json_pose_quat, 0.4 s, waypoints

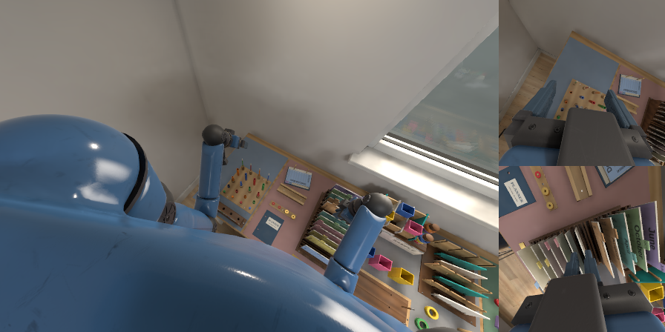R 437 -237 962, 10 12 -99, 95 -31 6, 14. L 510 300 1084, 57 0 -82, 13 -99 9, 94. Base. Camera 92 29 1695, 47 22 -86, 43 -90 0
{"right": {"position": [0.437, -0.237, 0.962], "rotation": [0.018, -0.805, -0.588, -0.075], "gripper": 0.014}, "left": {"position": [0.510, 0.300, 1.084], "rotation": [0.023, 0.952, 0.074, 0.296], "gripper": 0.094}, "base": [0.000, 0.000, 0.000]}

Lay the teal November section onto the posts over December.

{"right": {"position": [0.437, -0.263, 0.951], "rotation": [0.000, -0.757, -0.653, -0.003]}}
